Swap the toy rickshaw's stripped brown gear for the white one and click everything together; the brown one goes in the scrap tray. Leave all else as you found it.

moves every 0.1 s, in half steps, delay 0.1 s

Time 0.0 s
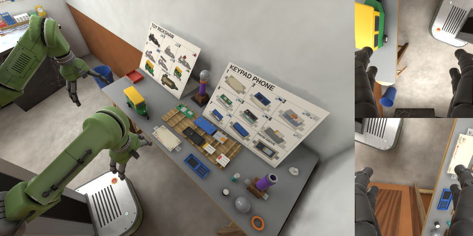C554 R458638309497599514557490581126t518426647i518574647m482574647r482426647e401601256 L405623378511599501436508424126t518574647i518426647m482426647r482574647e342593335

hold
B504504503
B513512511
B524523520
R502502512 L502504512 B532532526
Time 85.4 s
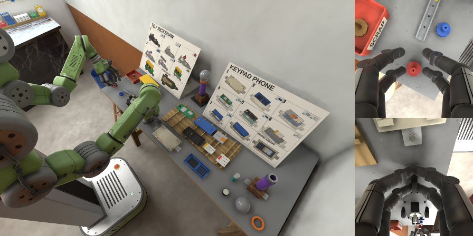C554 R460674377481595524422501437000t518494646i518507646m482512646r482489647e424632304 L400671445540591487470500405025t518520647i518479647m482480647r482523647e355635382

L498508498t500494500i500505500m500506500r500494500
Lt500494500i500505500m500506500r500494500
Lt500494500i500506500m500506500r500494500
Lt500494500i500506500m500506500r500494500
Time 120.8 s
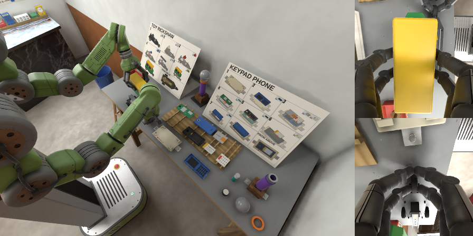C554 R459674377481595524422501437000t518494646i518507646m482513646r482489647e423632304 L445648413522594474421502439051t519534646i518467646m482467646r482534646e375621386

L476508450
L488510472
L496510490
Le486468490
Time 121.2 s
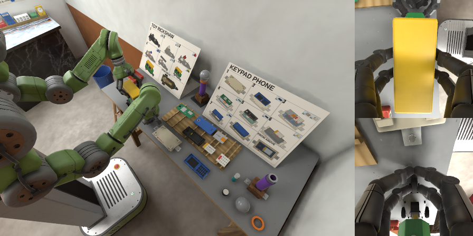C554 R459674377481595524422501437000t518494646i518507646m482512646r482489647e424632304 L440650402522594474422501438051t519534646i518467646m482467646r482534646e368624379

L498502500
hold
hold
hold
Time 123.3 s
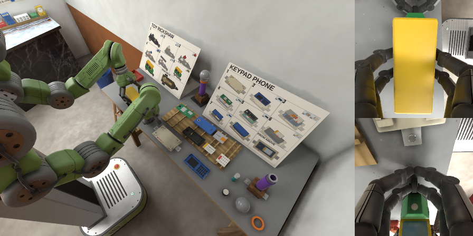C554 R459674377481595525422501437000t518494646i518507646m482512646r482488647e424632304 L440661402523594473422501438051t519534646i518467646m482467646r482534646e366631378

L498530498
L498532500
L500534500
hold
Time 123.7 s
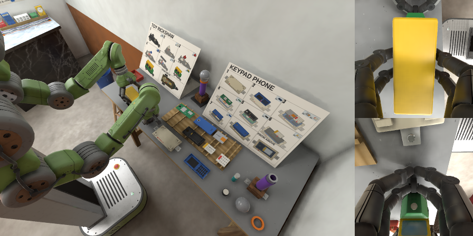C554 R459674377482595525422501438000t518494646i518507646m482511646r482487647e424632304 L440662402523594473422502438051t519534646i518467646m482468646r482534645e366631378

L498532498
L498524498
L498516498
L498508498
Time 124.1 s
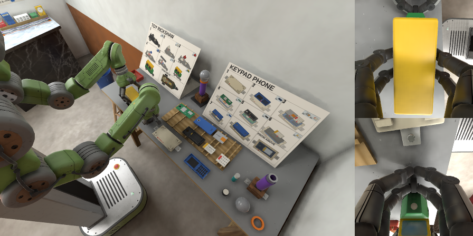C554 R459674377481595525422501438000t518494646i518507646m482512646r482488647e424632304 L440662402523594473422502438051t519534646i518467646m482468646r482534645e367631379

L498500498
hold
hold
L498500498
hold
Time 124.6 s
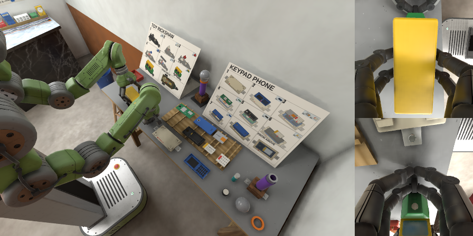C554 R459674377481595524422501437000t518494646i518507646m482512646r482489647e424632304 L440661402522594474422501438051t519534646i518467646m482468646r482534645e366631378

Ri500497499r500506498 Lt500474492i500537486m500537486r500463487
Rt500494500i500504500m500500499r500499499 Lt500491499i500514498m500514498r500486498
R498500498t500481501i500518501m500512500r500487500 Lt500501500i500500501m500500501r500500501
Rt500476501i500526501m500520501r500479500 Lt500501500i500499500m500499500r500501500
R500496500t500479500i500523500m500519500r500480500 Lt500501500i500499500m500499500r500501500
R500482500m500512500r500488500 Lt500502500i500499500m500499500r500501500
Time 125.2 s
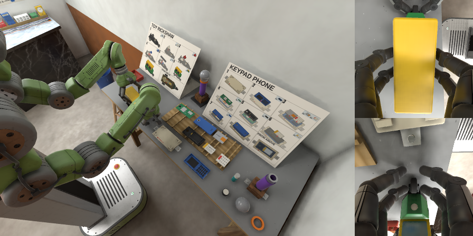C554 R459674377481595524422500437028t518477647i518521647m482522647r482478647e423632304 L440661402523594474422501438055t519536646i518465647m482465647r482537646e366631378

R500462498i500505500 Lt500505500i500494500m500494500r500505500
R504436492t500499500i500501500 L498490498t500512500i500487499m500487499r500512500
R510420484 L498476498t500512501i500486500m500486500r500513501
R520426472 L498466498r500509500
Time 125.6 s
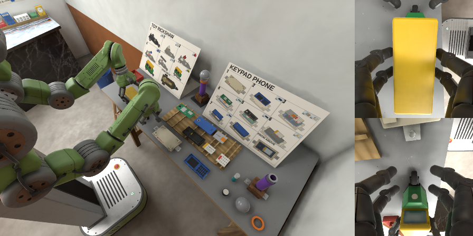C554 R460667377481595524422501437052t518466647i518534647m482534647r482466647e424630305 L440661402523594474422501438068t519543646i518459647m482459646r482542646e366631378

R528442460e508482502 L498458500t500503500i500496500e504470502
R530466460 L494442500r500501500
R528486468 L484428500
R514500478 L458432502
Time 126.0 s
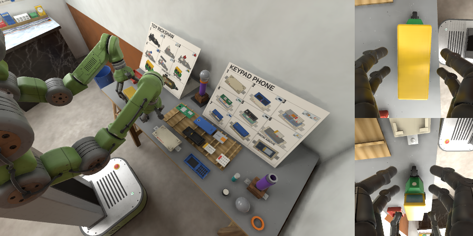C554 R465655370482595525422501438052t518466647i518534647m482534647r482466647e426625304 L439652402523594474422502438085t519550647i518450647m482450647r482551646e367625379

R504498490 L436446506
L434468506
L446488506
L468500504
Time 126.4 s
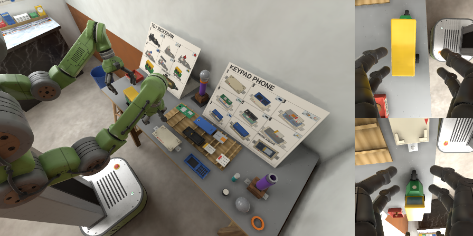C554 R467654367481595524422501437052t518466647i518534647m482534647r482466647e427624304 L429640403523594474422502438085t519550646i518450646m482450647r482551647e360614375

hold
hold
hold
hold
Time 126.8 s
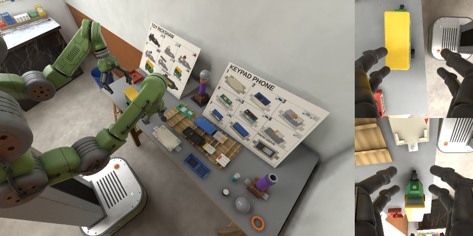C554 R467655367481595524422500437052t518466647i518534647m482534647r482466647e427624304 L425641404523594474422502438085t519550646i518450646m482450647r482551647e358612374

hold
L498498498
hold
hold
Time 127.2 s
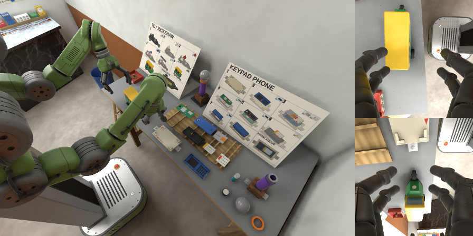C554 R467654367481595524422501437052t518466647i518534647m482534647r482466647e427624304 L425640404523594474422501438085t519550646i518450646m482450647r482551647e357612373

hold
hold
hold
hold
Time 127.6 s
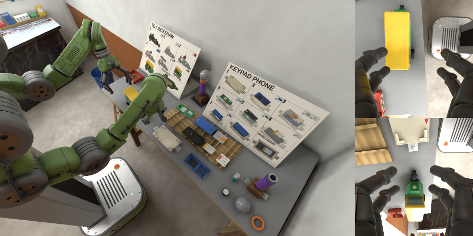C554 R467654367481595524422500437052t518466647i518534647m482534647r482466647e427624304 L425641404523594474422501438085t519550646i518450646m482450647r482551647e358612373

hold
hold
hold
hold
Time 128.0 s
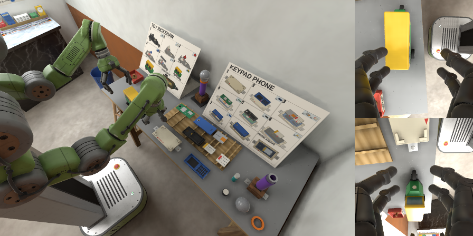C554 R467654367481595524422501437052t518466647i518534647m482534647r482466647e427624304 L425640404523594474422501438085t519550646i518450646m482450647r482551647e358612373

done
